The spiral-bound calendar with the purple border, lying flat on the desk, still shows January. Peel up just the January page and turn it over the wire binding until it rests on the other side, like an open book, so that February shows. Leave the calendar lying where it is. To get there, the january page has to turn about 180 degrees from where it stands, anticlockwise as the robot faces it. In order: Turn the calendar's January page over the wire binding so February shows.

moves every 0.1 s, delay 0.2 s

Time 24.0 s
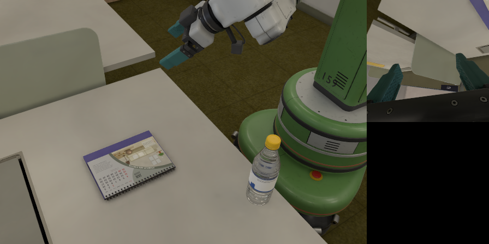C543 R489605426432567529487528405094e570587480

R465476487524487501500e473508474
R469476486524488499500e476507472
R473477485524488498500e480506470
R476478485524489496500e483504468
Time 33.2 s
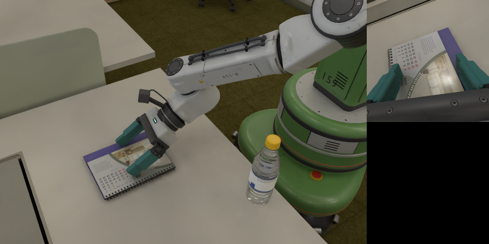C543 R466653382426558466463506593094e565559378

R502499498
R502499498
R502498498
R502495497
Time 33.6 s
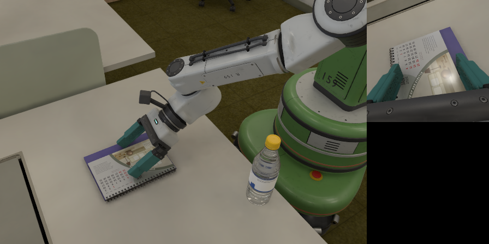C543 R467653380426558466462506592094e566558377

R504487494
R507479490
R509471486
R510467484
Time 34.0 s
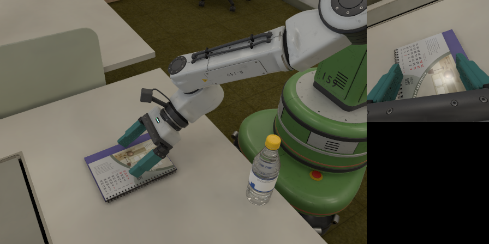C543 R468649378426558466462506592094e567556376

R510472485497498499500
R510481488494495497500
R509485490493493497500
R509485489493493497500
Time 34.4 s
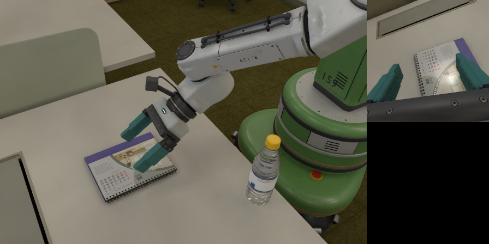C543 R473638372428558463460509591094e571545369

R510487489494493498500
R510488488495494498500
R509490489497496499500e509497500
R507493490499498500500
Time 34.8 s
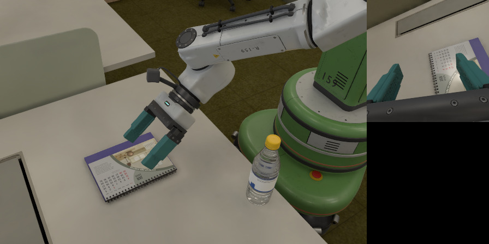C543 R477632368435557451452519586094e572543368

R504496494
hold
hold
hold
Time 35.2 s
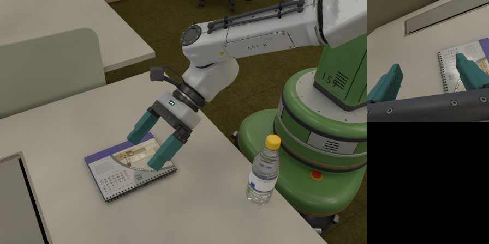C543 R479629364436557448450521584094e575541368

R495507505501500501500
R490514511502502501500
R484524518504504502500
R480530522505505503500
R478535526506506503500
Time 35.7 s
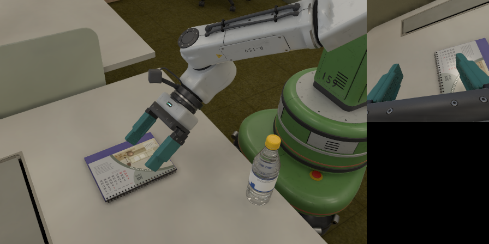C543 R477632366435557449450519585094e574544369

R479534526506506503500
R483527521505505502500
R488518515504503502500
R494509507
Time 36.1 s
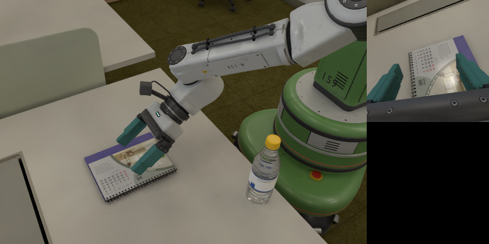C543 R468646376429557459457510590094e567554374

R498503502
hold
hold
hold
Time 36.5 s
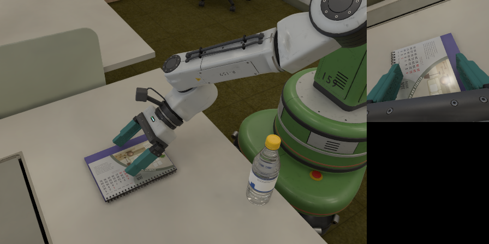C543 R465651380427557463459506591094e564558377

R500501500
R500503499500501499500
R500505499
R501506499
R501506501
R500505501
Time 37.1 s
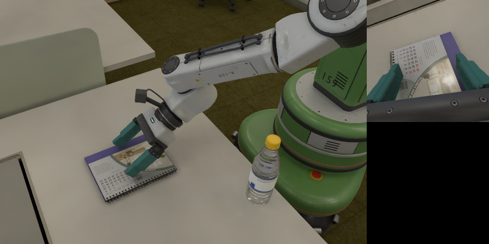C543 R465652380427558464460506591094e563558376

R500499500
R501499499
hold
hold
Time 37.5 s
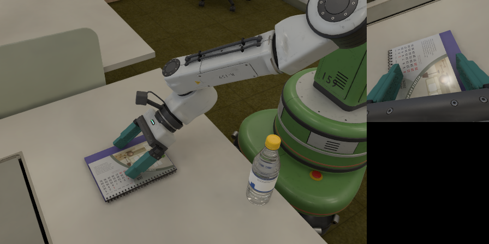C543 R465653380427558464460506591094e563559377

hold
hold
R501500498
R503500496500500501500
R503500495
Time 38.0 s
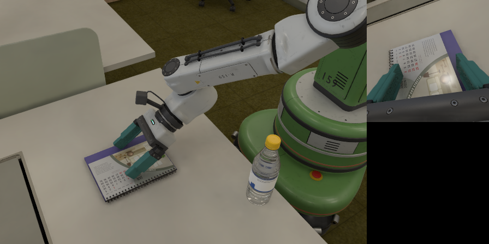C543 R465653380427558464460506591094e563559377

R502499496
R502497496
R503494495
R504488493
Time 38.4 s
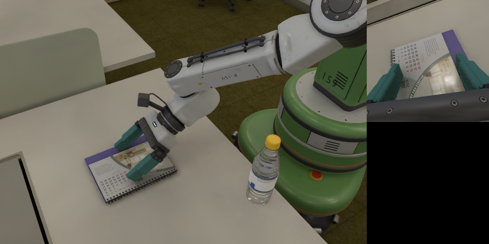C543 R466653378427558464460506591094e564558377

R506480490
R509471486
R510467483
R510472484497498498500
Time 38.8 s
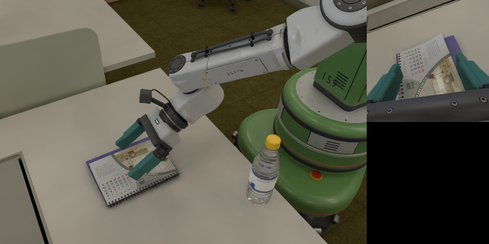C543 R468647375427558464460506591094e566554374

R509480488494496497500
R508485490493495497500
R509485488493495497500
R509486487494495497500
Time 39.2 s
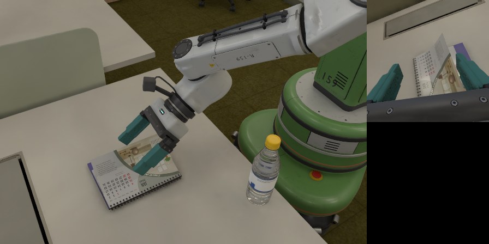C543 R472636369430558458457512589094e569544368

R509488487495495498500
R508491489497496499500
R506493491e509497500
R503496494e507498500
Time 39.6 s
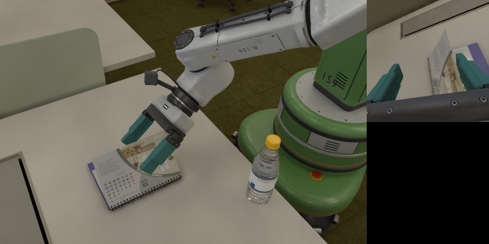C543 R476631363435556449451520585094e571540367

Re503499500
R500499500
hold
hold
R502501493507499501500
